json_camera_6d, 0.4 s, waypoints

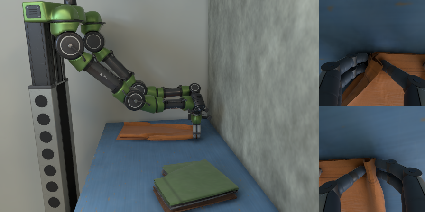R 209 171 1718, 4 95 32, -5 32 -95, 17, tips 0 -20 143, 12 14 143, -12 14 143. L 217 138 1848, 3 99 17, -7 17 -98, 20, tips 0 22 143, 12 -15 143, -12 -16 144. Base. Camera 1408, -3 -97 -24
{"right": {"position": [0.209, 0.171, 1.718], "rotation": [0.998, -0.024, -0.060, -0.049, 0.320, -0.946], "gripper": 0.017, "thumb": [0.000, -0.020, 0.143], "index": [0.012, 0.014, 0.143], "middle": [-0.012, 0.014, 0.143]}, "left": {"position": [0.217, 0.138, 1.848], "rotation": [0.998, -0.016, -0.069, -0.065, 0.169, -0.984], "gripper": 0.020, "thumb": [0.000, 0.022, 0.143], "index": [0.012, -0.015, 0.143], "middle": [-0.012, -0.016, 0.144]}, "base": [0.000, 0.000, 0.000]}

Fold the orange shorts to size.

{"right": {"position": [0.209, 0.176, 1.719], "rotation": [0.998, -0.023, -0.062, -0.052, 0.313, -0.948], "gripper": 0.002, "thumb": [0.000, -0.014, 0.143], "index": [0.012, 0.016, 0.145], "middle": [-0.012, 0.015, 0.145]}, "left": {"position": [0.216, 0.142, 1.849], "rotation": [0.998, -0.014, -0.065, -0.061, 0.178, -0.982], "gripper": 0.000, "thumb": [0.000, 0.011, 0.142], "index": [0.012, -0.013, 0.144], "middle": [-0.012, -0.013, 0.144]}, "base": [0.000, 0.000, 0.000]}
